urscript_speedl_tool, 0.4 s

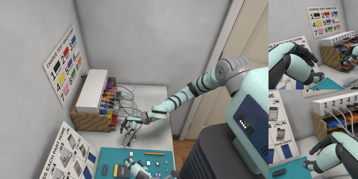R -47 738 430, -51 59 -63, -77 2 64, 9, tips 13 24 104, 13 55 105, 6 36 62. L 5 667 264, -16 69 70, 84 47 -26, 26, tips 13 -20 104, 18 -58 105, 4 -58 105. Base. Camera 875, 0 71 70, 100 0 0

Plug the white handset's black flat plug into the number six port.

speedl(in_tool([-0.158, -0.027, 0.074, 0.41, 0.14, -0.35]), a=5) # right
rq_move(226) # right
set_thumb([0.000, 0.000, 0.000]) # right
set_index([0.000, 0.000, 0.000]) # right
set_middle([0.000, 0.000, 0.000]) # right
speedl(in_tool([0.000, 0.000, 0.000, 0.00, 0.00, 0.00]), a=5) # left
rq_move(172) # left
set_thumb([0.000, 0.000, 0.000]) # left
set_index([0.000, 0.000, 0.000]) # left
set_middle([0.000, 0.000, 0.000]) # left
set_base([0.000, 0.000, 0.000])
